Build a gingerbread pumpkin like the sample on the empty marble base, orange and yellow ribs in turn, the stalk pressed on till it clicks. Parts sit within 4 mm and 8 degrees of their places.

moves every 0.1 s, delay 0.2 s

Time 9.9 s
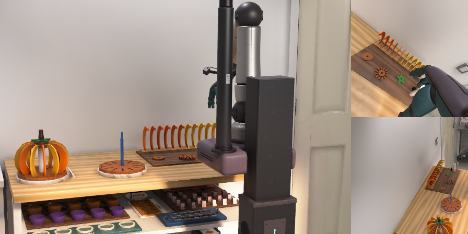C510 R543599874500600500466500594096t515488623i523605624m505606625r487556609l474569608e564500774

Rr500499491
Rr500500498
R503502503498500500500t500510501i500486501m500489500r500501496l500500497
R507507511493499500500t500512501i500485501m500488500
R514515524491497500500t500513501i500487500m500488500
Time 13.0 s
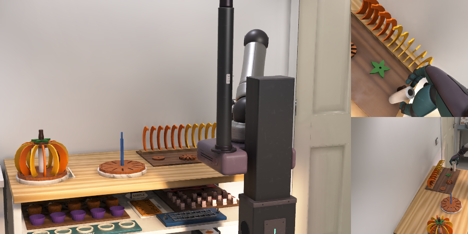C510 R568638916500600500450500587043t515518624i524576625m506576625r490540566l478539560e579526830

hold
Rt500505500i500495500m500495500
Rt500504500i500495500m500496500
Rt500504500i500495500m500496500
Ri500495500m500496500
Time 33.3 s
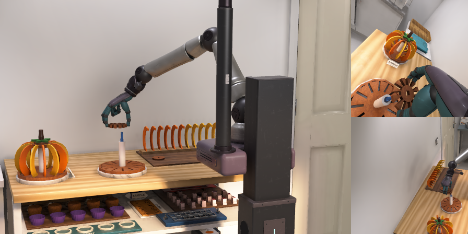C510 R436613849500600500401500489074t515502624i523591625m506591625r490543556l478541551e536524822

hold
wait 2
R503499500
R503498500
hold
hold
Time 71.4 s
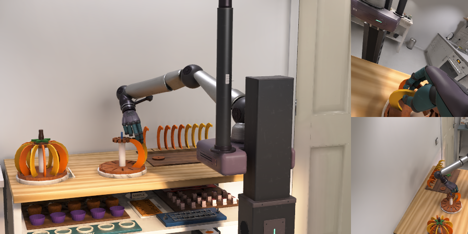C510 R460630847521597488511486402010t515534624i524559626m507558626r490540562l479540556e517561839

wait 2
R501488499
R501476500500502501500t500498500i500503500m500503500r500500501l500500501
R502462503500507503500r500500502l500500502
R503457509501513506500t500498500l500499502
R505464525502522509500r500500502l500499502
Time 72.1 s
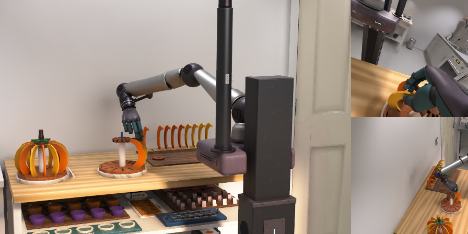C510 R460626847521597488510486401011t515534624i524560626m507560626r490540562l479540556e517560838

R506477543504528511500r500500502
R506491558505532512500
R506498565506533512500l501500501
R506503567507533512500r500500501
R506504568509533511500
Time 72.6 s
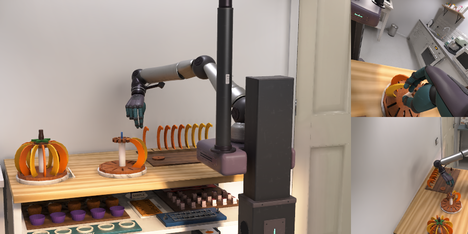C510 R461616864502599489474490404014t515533624i524562626m507561626r490540565l478539559e531552843

R506505568510533510500
R505505568511533509500
R505505568511533508500
R505506567512532507500
R504506566512532506500
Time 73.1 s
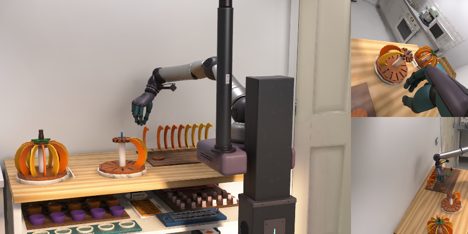C510 R462618892487599505434495425014t515533624i524562626m507561626r490540566l479539560e541554848

R504506564513531505500
R503505557512528504500
R503505547511523503500
R502508535508517502500
R501510525506512501500
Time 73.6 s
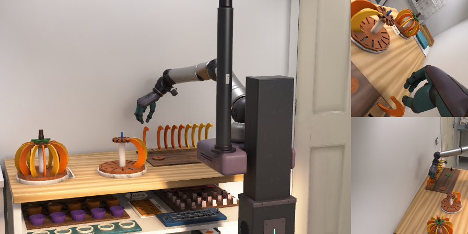C510 R462620916486596524411498454014t515533624i524562626m507561626r490540566l479539560e544555849

R501509514504508500500
R501505507
hold
hold
hold
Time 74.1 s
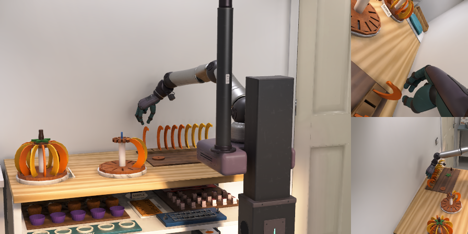C510 R463624925489594532405500468014t515533624i524562626m507561626r490540566l479539560e544557850

hold
R501508498
R501517498
R501524498
R501523499
R501516499500500501500
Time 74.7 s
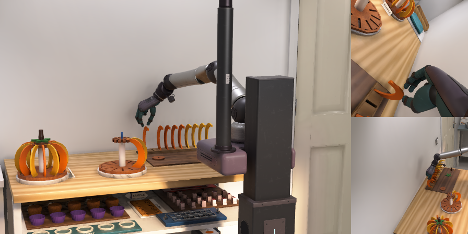C510 R463628925489594532405501468014t515533624i524562626m507561626r490540566l479539560e544559850

hold
hold
Rt500505500i500494500m500494500
hold
Rt500505500i500493500m500494500
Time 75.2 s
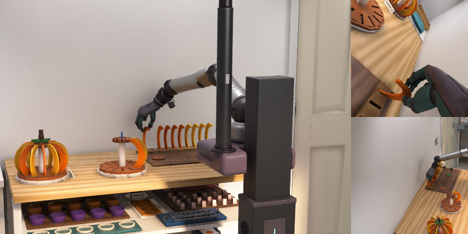C510 R463632925489594532405500468012t515533624i524561626m507560626r490540566l479539560e544561851

Rt500505500i500493499m500494499
Rt500502499i499498499m499498499
Rt501504499i499498499r500500498l500500498
Rt501504498i499499499r500500497
Rl500500498
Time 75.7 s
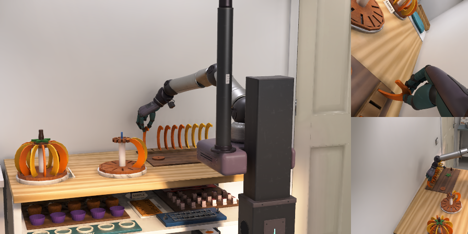C510 R463632925489594532405500468004t515536625i524555626m506555626r490540566l479539560e544561851

Rm500498499r500501498l500501498
hold
hold
R502489498
R502479495500502500500
R504469489499507500500
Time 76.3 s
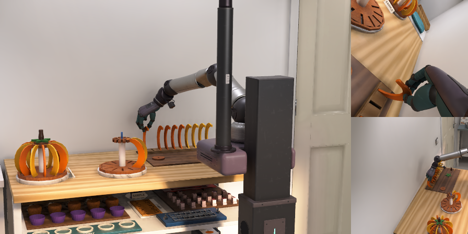C510 R463632925489594532405500468003t515537624i524555626m506555625r491541562l479540556e544560851

R506467480499512500500
R506470465498520499500
R504477451497527499500
R501486440496533499500
R497494436494535497500
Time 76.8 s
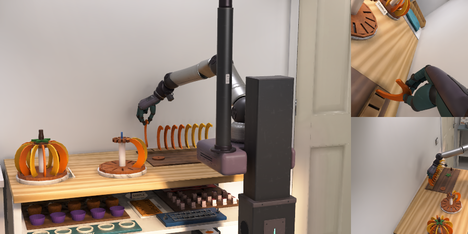C510 R464622920493594532402500479003t515537624i524555626m506555625r491541562l479540556e547547846

R495500438489534492500
R493502442485533488500
R491502442486534486500
R490502439491535486500
R491502436500535491500e447485423
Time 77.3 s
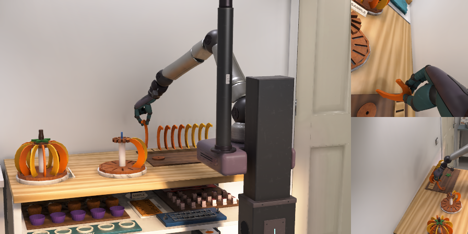C510 R463620895513597521403508524003t515537624i524555626m506555625r491541562l479540556e537525824

R493502435507533498500t499504499r499500499l500500499e457486417
R495502440512529506500e469487418
R497501448513523512500e477492423
R498502460511518512500e482498436
R499503470507513510500e484503450
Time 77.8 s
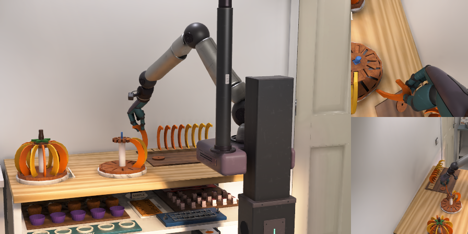C510 R460622870528596509425516565003t514537624i524555626m506555625r490541562l479540556e518518795

R499506479504510506500e485507465
R499510485502508503500
R500509490
hold
hold
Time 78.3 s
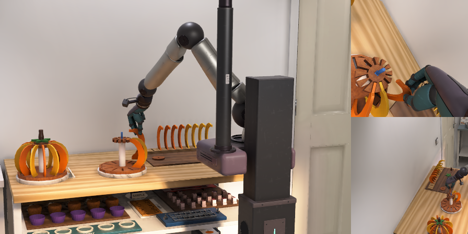C510 R458624858518597514439499580003t514537624i524555626m506555625r490541562l478540555e510520774

hold
R501499499
hold
R500500499
R500502499501500501500
R500503499502501502500
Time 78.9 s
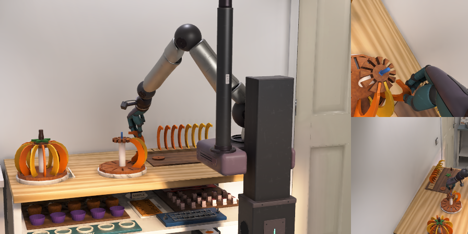C510 R458625857518597514440499580003t514537624i524555626m506555625r490541562l478540555e510520773

hold
R501502499
Rt501503499
R502502500
hold
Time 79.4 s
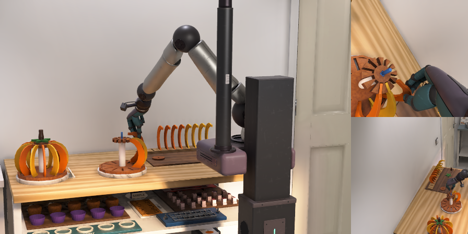C510 R458626857517597516441497581003t514537624i524555626m506555625r490541562l478540555e508521772

R502502499
R502502499
R501502499
hold
hold
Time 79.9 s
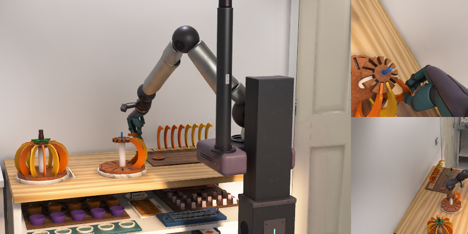C510 R458628857517597516441497581003t514537624i524555626m506555625r490541562l478540555e508522772

hold
hold
hold
R502499500
R503499500
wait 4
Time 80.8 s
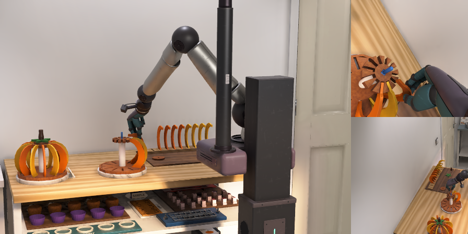C510 R458628857517597516441497581003t514537624i524555626m506555625r490541562l478540555e508522772

R502499499501500500500
R502499498502499499500
R501500497503499498500
R499500496503500497500
R498500496503500496500
R497500497503500496500
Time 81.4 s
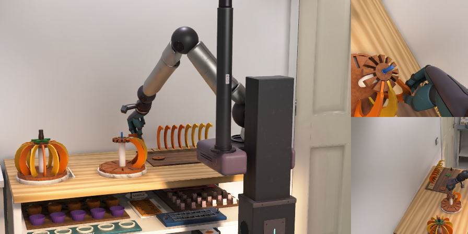C510 R458628856518597518440496580003t514537624i524555626m506555625r490541562l478540555e506523769

R497500497503500496500
R498500497
R499500497502500498500
hold
hold
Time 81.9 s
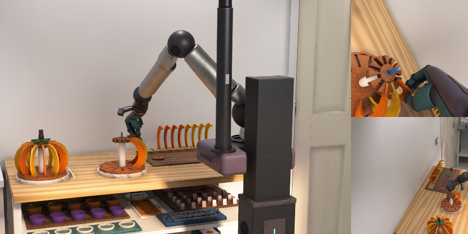C510 R457628855523595521440496580003t514537624i524555626m506555625r490541562l478540555e504526765

hold
R500501499
R499504499500500499500
R499505498500500498500
R499505499m500499499
Rt500501500i500499500m500499500
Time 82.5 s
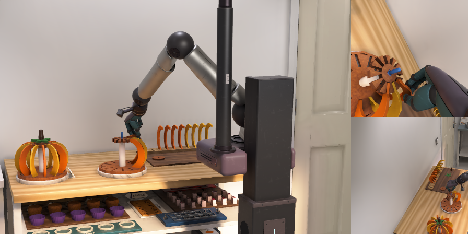C510 R457629855524595522440496580003t514537624i524555626m506555625r490541562l478540555e502527765

Rt500499500i500501500m500501500
Rt500497500i500503500m500503500
hold
Ri500503500m500503500
Rt501500500i500502500r500500502l500500502
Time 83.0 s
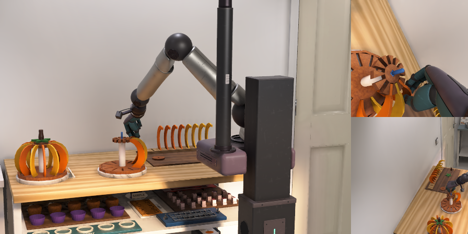C510 R456630855525594522440497580007t514535624i524557626m506557625r490541562l478540555e502528765

Rr500499503l500499503
Rl501499503
Rr500500502l500500502
Rr500500502l501500501
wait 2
R502488499
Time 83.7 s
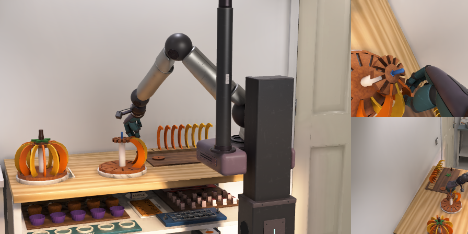C510 R456630855525594522440497580010t515534624i524559626m506559625r490540566l479539559e502528765

R504478502500501500500t500498500i500502500m500502500
R514473512499506501500
R525476525498512503500
R538484538497520505500
R546491547496524506500
R552496553496527507500
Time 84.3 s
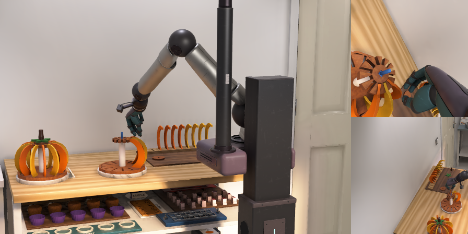C510 R461623860525595519447497585014t515532624i524561626m506561625r490540566l479539559e506524768

R555498555497528507500
R556499556498529508500
R556499555499529508500
R557498555499529508500
R557498555500529508500
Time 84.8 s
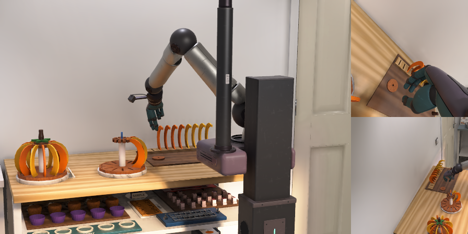C510 R481622881520598505483498598014t515532624i524561626m506561625r490540566l479539559e506525782

R557499555500529508500
R556499554501529508500
R556499554502529508500
R557499554503529508500
R557499554504529508500
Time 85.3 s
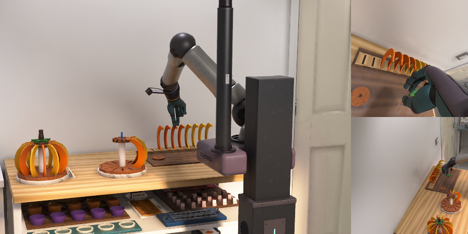C510 R501621901511599499520499598014t515532624i524561626m506561625r490540566l479539559e506529796

R557499554504529508500
R556499553504529507500
R556499553505529507500
R556499553506528506500
R556499552506528506500
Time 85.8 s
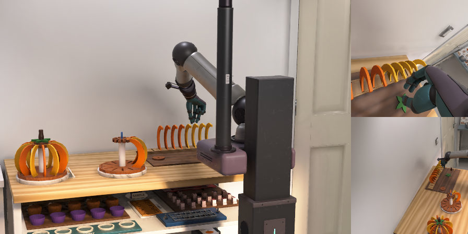C510 R522621924499600501557499582014t515532624i524561626m506561625r490540566l479539559e508538816

R554500551506528505500
R552500549507527505500
R546501543506524504500
R539502536506520503500
R530505527504515502500
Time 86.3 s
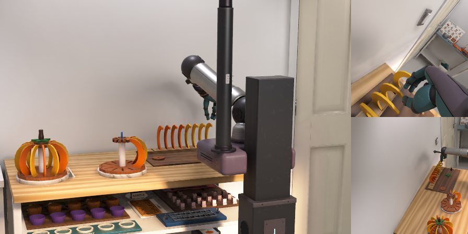C510 R544621946494599510585500553014t515532624i524561626m506561625r490540566l479539559e518553836

R522508519503511501500
R514507511502507501500
hold
hold
hold
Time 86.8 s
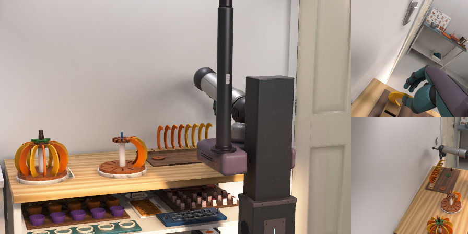C510 R556624958494598517594500533014t515532624i524561626m506561625r490540566l479539559e531566848

hold
hold
hold
R500499499
hold
hold
R500499498
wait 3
R501508499
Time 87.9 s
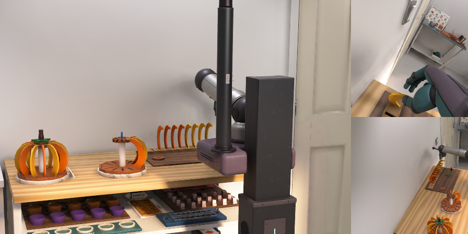C510 R556624958494598518595500532014t515532624i524561626m506561625r490540566l479539559e531566848

R502516498
R502523498
R501523498
R501517498
hold
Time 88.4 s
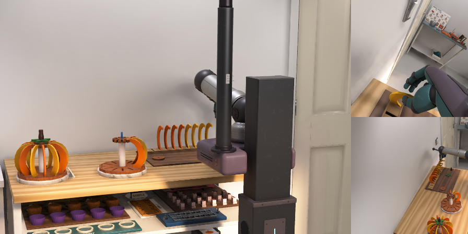C510 R556628958494598518595500532014t515532624i524561626m506561625r490540566l479539559e531568848

hold
R501500499t500505500i500494500m500495500
hold
Ri500494500m500495500
Rt500504500i500494500m500494500
